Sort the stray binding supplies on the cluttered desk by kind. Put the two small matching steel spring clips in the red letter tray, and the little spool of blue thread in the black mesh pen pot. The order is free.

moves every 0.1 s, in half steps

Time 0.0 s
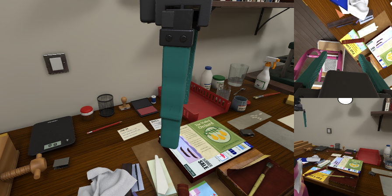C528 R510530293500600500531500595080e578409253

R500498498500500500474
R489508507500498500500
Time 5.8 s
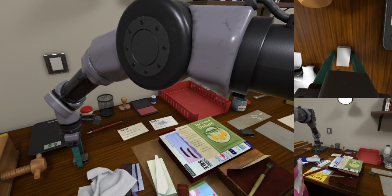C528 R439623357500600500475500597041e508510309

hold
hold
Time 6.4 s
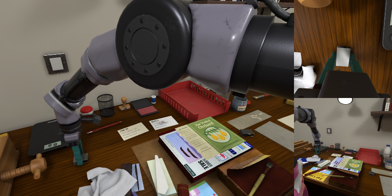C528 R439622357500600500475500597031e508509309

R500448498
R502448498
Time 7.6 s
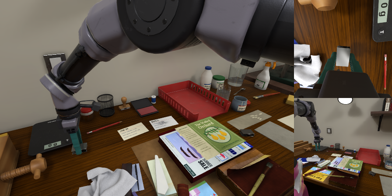C528 R441609359500600501475500597031e509498309

R568446542500502500500
R581450547
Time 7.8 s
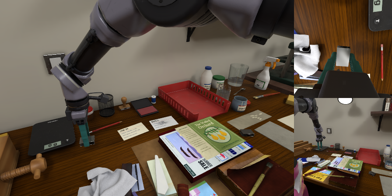C528 R448604364500600500475500597031e513491312

R594458555500504500500
R600472558
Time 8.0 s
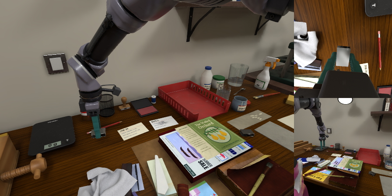C528 R458600369500600500477500597031e519485315

R602484560500504500500
R602492562
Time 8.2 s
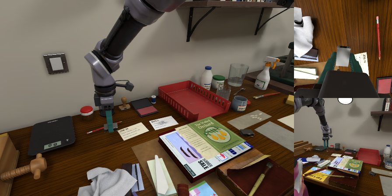C528 R469599376500600500478500597031e525480319

R602496562
R602496562500502498500
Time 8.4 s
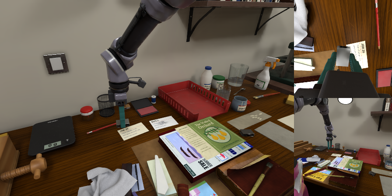C528 R479599382500600500478500597031e531478323

R602496562500504498500
R602496560500504500500
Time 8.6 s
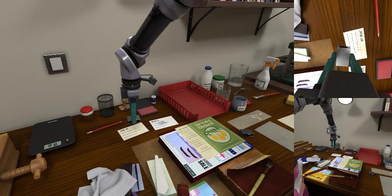C528 R489599389501600500479500598031e536477327

R604496560
R602496562500502500500
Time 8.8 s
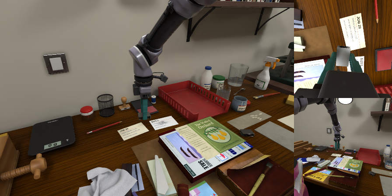C528 R500599395500600500480500598031e543476330

R602496562
R602496562502504500500
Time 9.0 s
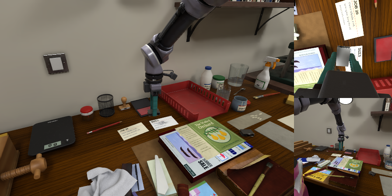C528 R510599402500600500481500598031e548477334

R604496562502504500500
R602496562
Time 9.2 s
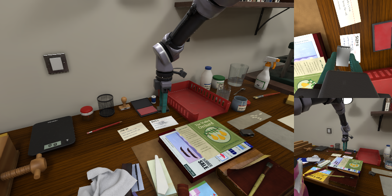C528 R520599408500600500482500598031e555477337

R602496562500502500500
R602496560
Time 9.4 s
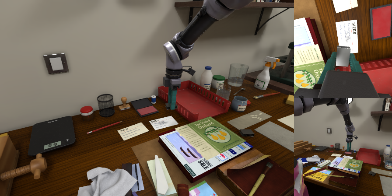C528 R531599414500600500483500599031e561479340

R602496560500504500500
R602498562
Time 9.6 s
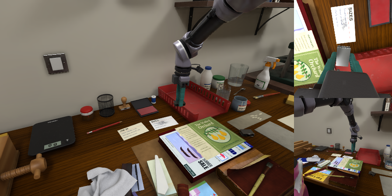C528 R541599421500600500484500599031e567481343

R602506560500504500500
R598516557
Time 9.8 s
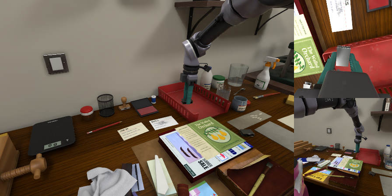C528 R549600426500600500485500599031e572486346

R583544550502504500500
R564572537
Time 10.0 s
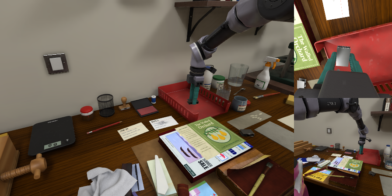C528 R559606432500600500486500599031e577492348

R538584520
R517576508502502500500
